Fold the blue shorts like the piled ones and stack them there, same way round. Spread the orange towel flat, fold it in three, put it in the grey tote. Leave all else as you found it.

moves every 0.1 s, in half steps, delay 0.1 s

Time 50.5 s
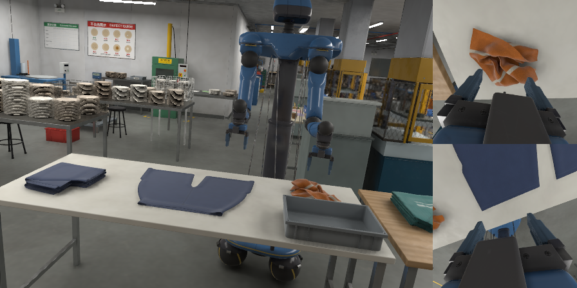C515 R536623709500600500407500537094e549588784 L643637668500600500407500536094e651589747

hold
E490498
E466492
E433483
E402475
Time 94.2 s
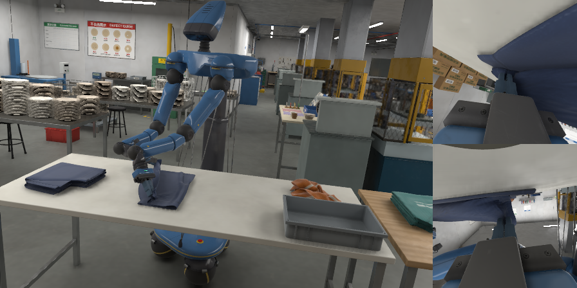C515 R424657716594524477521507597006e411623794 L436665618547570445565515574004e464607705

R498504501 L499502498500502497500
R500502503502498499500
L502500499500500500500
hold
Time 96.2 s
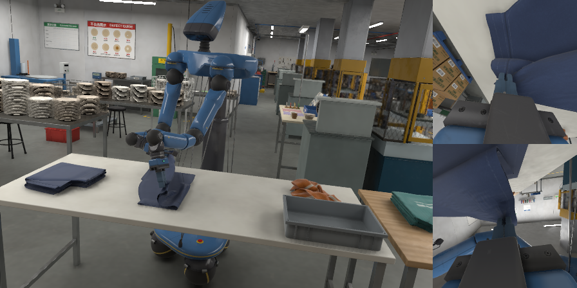C515 R444639713594525478521507598006e421626799 L451651616522594473537517591004e478610699

R541462494 L531472494513486523500
R541464494 L531472494513484523500
R539464492 L529472495513484523500
R541462494 L528474496513486523500
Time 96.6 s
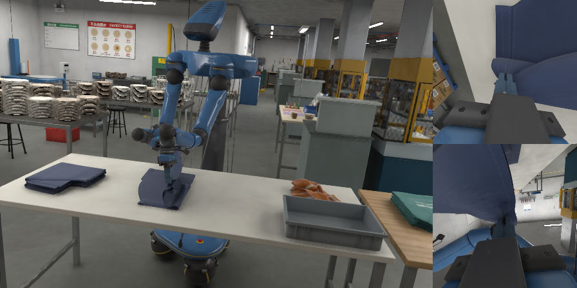C515 R452632712594525478521507598006e423627799 L456645615509598483525514596004e483609695

R541462494 L526476495513486523500
R539464495 L522478496512488521500
R539464495 L520480497511490517500
R539462492 L520482497510490515500
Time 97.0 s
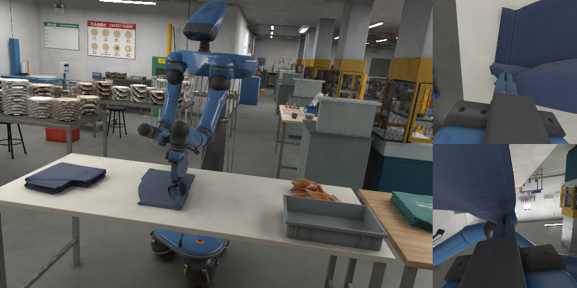C515 R462623710594524478521506598006e426627798 L462640614492599493513508599004e490607690

R539462492 L518482496507492512500
R541464494 L516484498506494511500
R539464495 L516484498506492511500
R536464494 L513488497506492511500
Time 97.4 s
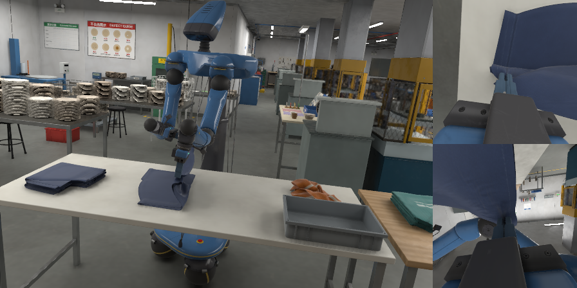C515 R471615708594524478521507598006e428626796 L466636613483598498507503600004e494606687

R532468495 L512490499506494511500
R529474495 L507492499505496509500
R525478496 L506492498503496508500
R519480498 L504494499504496505500
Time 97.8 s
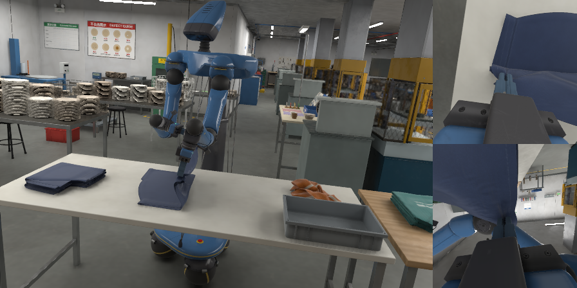C515 R477609707595524478521506598006e430625794 L468635613477597500503501600004e496605686

R514484499 L503496500502496503500
R509490498 L503498500501498502500
R506494501 L501498502501500502500
R503496500
